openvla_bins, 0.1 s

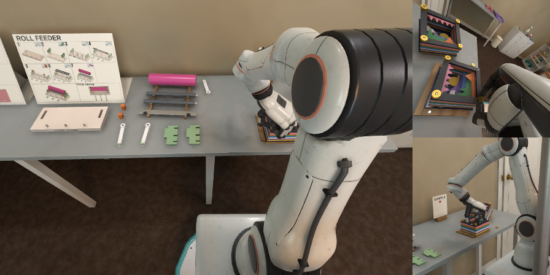R 259 -29 775, -1 58 81, 92 32 -22, 6, tips 24 47 155, 25 86 156, 9 62 105, -14 57 94, -31 56 84. Base. Head 0 54. Camera 1473, 0 -58 -81

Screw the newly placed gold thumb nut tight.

129 128 128 128 103 92 10 128 128 128 128 128 128 128 128 128 128 128 128 128 128 128 128 128 128 128 128
